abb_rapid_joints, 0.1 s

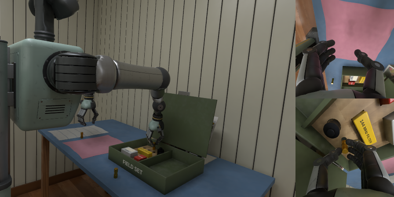R joints 92 2 -113 54 -63 16 -3, 663 -3 884, 8 13 -99, -86 51 0, 13, tips 0 -16 145, 23 11 146, 0 15 147, -23 12 146. L joints 120 68 -124 126 -79 5 -35, 412 350 961, 1 -1 -100, 100 1 1, 50, tips 0 35 145, 23 -33 147, 0 -33 147, -23 -33 146. Torso joints 748. Base. Camera -158 -752 1266, 70 71 -11, 72 -70 7
T_ROB_R: MoveAbsJ [92.2,1.9,-112.9,54.0,-63.3,15.6,-3.3], vmax, fine, tool0;
T_ROB_R: g_MoveTo 13.2;
T_ROB_R: Set_thumb [0.0,-15.5,144.8];
T_ROB_R: Set_index [23.0,11.3,146.1];
T_ROB_R: Set_middle [0.0,15.4,147.4];
T_ROB_R: Set_ring [-23.0,12.4,146.1];
T_ROB_L: MoveAbsJ [119.9,68.4,-123.9,125.6,-78.5,4.9,-34.8], vmax, fine, tool0;
T_ROB_L: g_MoveTo 50.3;
T_ROB_L: Set_thumb [0.0,35.2,145.0];
T_ROB_L: Set_index [23.0,-33.4,146.8];
T_ROB_L: Set_middle [0.0,-32.8,146.7];
T_ROB_L: Set_ring [-23.0,-33.1,146.4];
Set_torso [748.3];
Set_base [0.0,0.0,0.0];

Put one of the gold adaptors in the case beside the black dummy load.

T_ROB_R: MoveAbsJ [91.1,1.9,-113.2,52.2,-62.4,16.8,-4.5], vmax, fine, tool0;
T_ROB_R: g_MoveTo 0.0;
T_ROB_R: Set_thumb [0.0,-8.5,142.1];
T_ROB_R: Set_index [23.0,10.0,145.7];
T_ROB_R: Set_middle [0.0,9.5,145.4];
T_ROB_R: Set_ring [-23.0,10.6,145.6];
T_ROB_L: g_MoveTo 50.1;
T_ROB_L: Set_thumb [0.0,34.7,144.9];
T_ROB_L: Set_index [23.0,-33.5,146.9];
T_ROB_L: Set_middle [0.0,-33.2,146.1];
T_ROB_L: Set_ring [-23.0,-32.8,146.4];
